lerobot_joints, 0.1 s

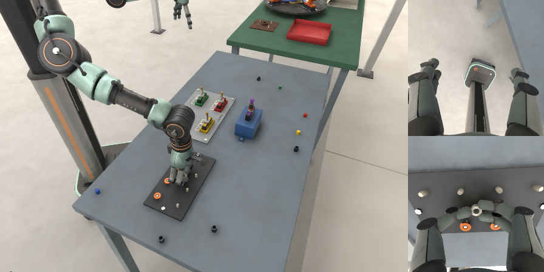R joints 5 43 54 47 -69 102, 370 -604 835, 0 0 -100, -60 -80 1, 10, tips 0 -16 129, 12 11 130, -12 12 130. L joints 19 4 93 4 -111 109, 509 257 994, 0 0 -100, 31 -95 0, 126, tips 0 75 145, 12 -74 147, -12 -74 147. Torso joints 885. Base. Camera 330 -1106 1512, 15 70 -70, 98 -21 0
{"right_j1.pos": 4.7, "right_j2.pos": 43.3, "right_j3.pos": 54.0, "right_j4.pos": 46.8, "right_j5.pos": -68.8, "right_j6.pos": 101.6, "right_grip.pos": 8, "right_thumb_x.pos": 0.0, "right_thumb_y.pos": -15.5, "right_thumb_z.pos": 129.0, "right_index_x.pos": 11.5, "right_index_y.pos": 11.1, "right_index_z.pos": 130.4, "right_middle_x.pos": -11.5, "right_middle_y.pos": 11.6, "right_middle_z.pos": 130.3, "left_j1.pos": 18.8, "left_j2.pos": 3.5, "left_j3.pos": 92.8, "left_j4.pos": 3.6, "left_j5.pos": -111.3, "left_j6.pos": 108.5, "left_grip.pos": 100, "left_thumb_x.pos": 0.0, "left_thumb_y.pos": 75.1, "left_thumb_z.pos": 145.5, "left_index_x.pos": 11.5, "left_index_y.pos": -74.1, "left_index_z.pos": 146.5, "left_middle_x.pos": -11.5, "left_middle_y.pos": -74.1, "left_middle_z.pos": 146.5, "t1.pos": 884.6, "forward.pos": 0.0, "left.pos": 0.0, "turn_left.pos": 0.0}

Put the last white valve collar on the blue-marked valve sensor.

{"right_j1.pos": -0.3, "right_j2.pos": 44.2, "right_j3.pos": 65.6, "right_j4.pos": 46.5, "right_j5.pos": -72.4, "right_j6.pos": 101.3, "right_grip.pos": 0, "right_thumb_x.pos": 0.0, "right_thumb_y.pos": -11.0, "right_thumb_z.pos": 127.2, "right_index_x.pos": 11.5, "right_index_y.pos": 8.6, "right_index_z.pos": 129.3, "right_middle_x.pos": -11.5, "right_middle_y.pos": 8.6, "right_middle_z.pos": 129.4, "left_j1.pos": 18.8, "left_j2.pos": 3.7, "left_j3.pos": 92.9, "left_j4.pos": 3.7, "left_j5.pos": -111.4, "left_j6.pos": 108.5, "left_grip.pos": 100, "left_thumb_x.pos": 0.0, "left_thumb_y.pos": 75.2, "left_thumb_z.pos": 145.4, "left_index_x.pos": 11.5, "left_index_y.pos": -74.1, "left_index_z.pos": 146.5, "left_middle_x.pos": -11.5, "left_middle_y.pos": -74.1, "left_middle_z.pos": 146.5, "t1.pos": 884.6, "forward.pos": 0.0, "left.pos": 0.2, "turn_left.pos": 0.0}
